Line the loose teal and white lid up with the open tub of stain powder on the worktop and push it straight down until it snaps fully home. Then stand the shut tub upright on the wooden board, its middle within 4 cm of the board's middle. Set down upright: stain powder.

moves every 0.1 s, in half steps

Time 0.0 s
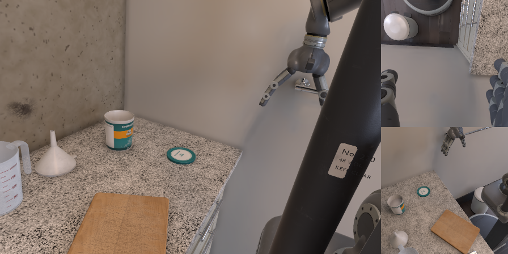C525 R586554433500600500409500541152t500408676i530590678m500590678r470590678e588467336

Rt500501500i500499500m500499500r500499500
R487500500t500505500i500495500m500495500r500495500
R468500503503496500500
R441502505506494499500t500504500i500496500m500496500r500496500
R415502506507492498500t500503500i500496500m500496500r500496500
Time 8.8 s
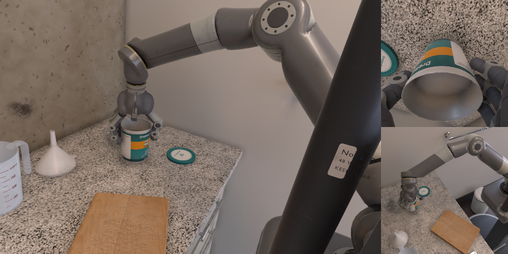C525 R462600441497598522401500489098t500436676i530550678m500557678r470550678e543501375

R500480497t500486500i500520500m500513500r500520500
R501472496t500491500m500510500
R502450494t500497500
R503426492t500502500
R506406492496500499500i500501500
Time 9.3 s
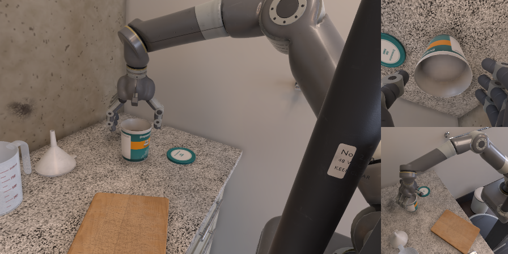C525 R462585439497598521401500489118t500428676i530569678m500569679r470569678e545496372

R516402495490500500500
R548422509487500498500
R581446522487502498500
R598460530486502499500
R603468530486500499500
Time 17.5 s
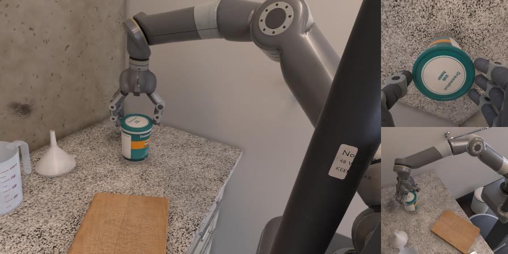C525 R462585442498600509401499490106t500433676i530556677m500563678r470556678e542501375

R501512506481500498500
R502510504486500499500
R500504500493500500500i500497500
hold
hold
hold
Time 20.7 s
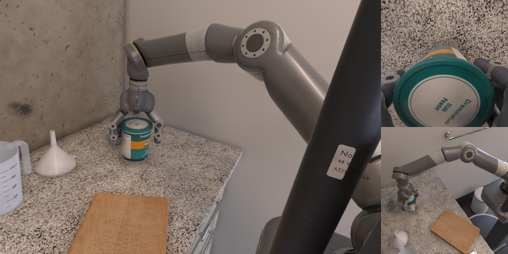C525 R463603442500600500401500490123t500425676i530556678m500571678r470555678e538512381

R500488500t500510501i500499500m500494500r500499500
R500498500t500509500i500495500m500494500r500496500
Rt500513500i500495500m500488500r500495500
Rt500512499i500495500m500488500r500495500
Rt500510500i500496500m500488500r500496500
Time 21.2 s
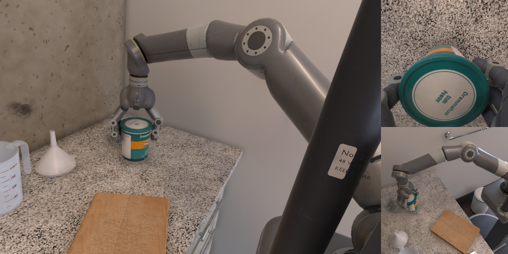C525 R463600442500600500401500490096t500439676i530552678m500559678r470552678e538512381

Rt500499500i500499500m500501500r500499500
R500500500t500504500i500496500m500497500r500497500
Rt500510500i500493499m500494500r500494499
Rt500513500m500493500r500493499
R500498497t500515500i500490500m500489500r500490500
R502484487t500515500i500490500m500489500r500490500
R505468471
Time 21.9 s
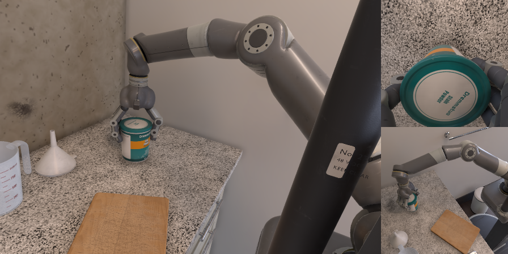C525 R463599441500600499401500490093t500442676i530550678m500558678r470549678e539510381

R507446448i500490499r500491499e527448475
R509434426
R512444411
R515462401
R514480395
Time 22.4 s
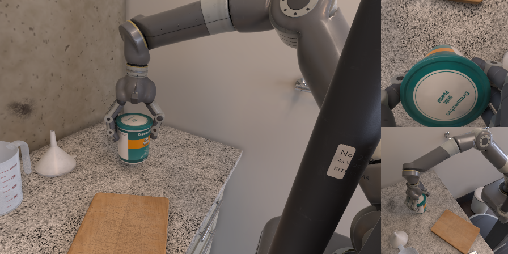C525 R466586417500600500401500490093t500442676i530550678m500558678r470549678e547493370

R514492395
R513496394
R513496394
R514496395
R516496394
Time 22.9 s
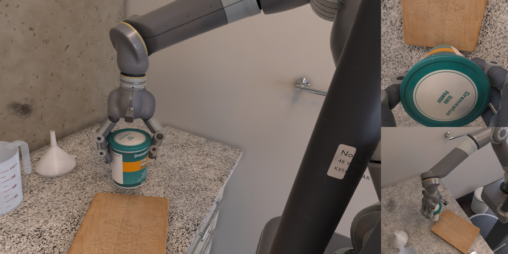C525 R469586390500600500401500490093t500441676i530550678m500558678r470549678e554480355

R514496395
R513496394
R513496397
R514498400
R512508418
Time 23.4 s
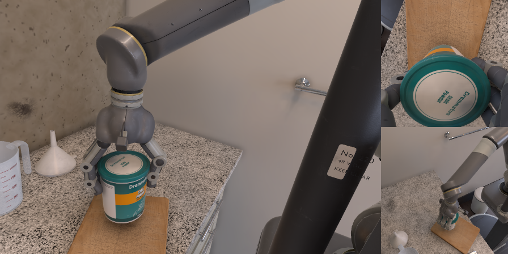C525 R473586359500600500401500490093t500442676i530550678m500558678r470549678e559472341

R508520436
R506526456
R505528471
R503522482
R502514494
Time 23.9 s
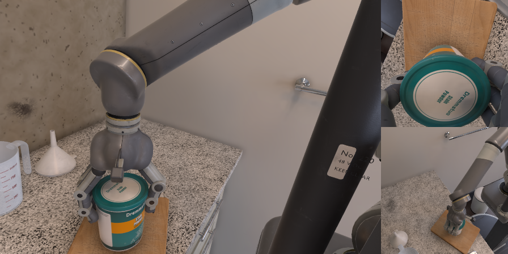C525 R474594350500600500401500490093t500442676i530550678m500558678r470549678e557472339

R500506500
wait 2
R500502500t500508500i500495500m500495500r500496500
R500500500t500501500i500500501m500500501r500500501
R500498500t500499500i500502500m500502500r500502500
R500496500t500497500i500503500m500503500r500503500
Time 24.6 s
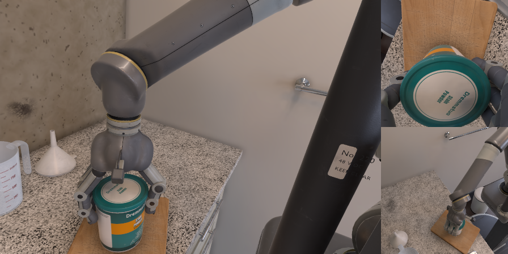C525 R474594350500600500401500490095t500441676i530551679m500559679r470550679e557472340

R500494500t500496500i500503499m500503499r500503499
R500490500t500492500i500512500m500507500r500511500
R500486500t500483500i500519500m500515500r500520500
R500482500t500480499i500520500m500515500r500521500
R501476498t500481498m500508499r500514499
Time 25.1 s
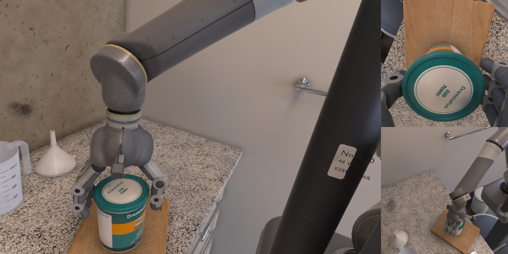C525 R474591350500600500401500490125t500425676i530570679m500573679r470569679e558471338

R501470498t500494499
R500456500t500502501
R500444500t500505501
R502430501
R502420501t500502500
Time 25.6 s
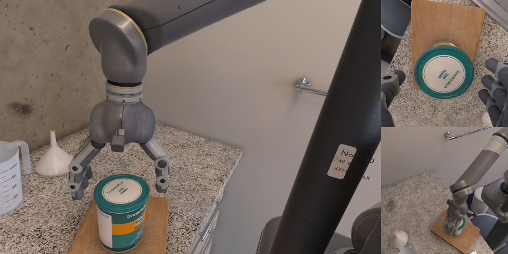C525 R474577350500600500401500490130t500421676i530575678m500575678r470575678e563468333

R500424500
R498436499
R500458500
R502476501
R500490500
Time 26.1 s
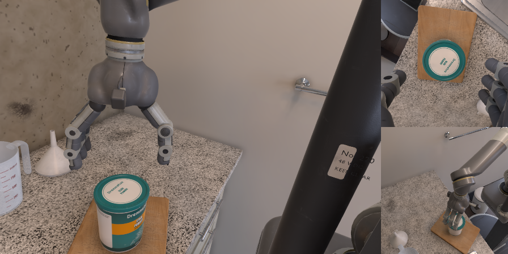C525 R474562350500600500401500490129t500422676i530575678m500575678r470575678e567467328

hold
hold
hold
hold
hold
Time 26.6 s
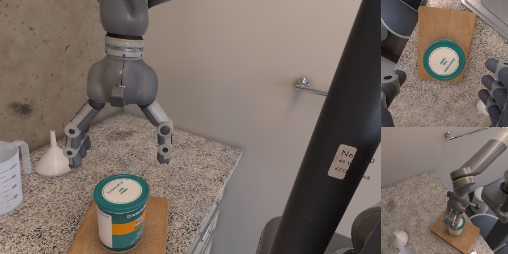C525 R474562350500600500401500490129t500423676i530575678m500575678r470575678e567467328

hold
hold
hold
hold
hold
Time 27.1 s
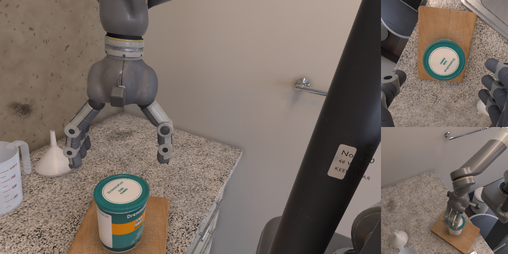C525 R474562350500600500401500490129t500423676i530575678m500575678r470575678e567467328

done
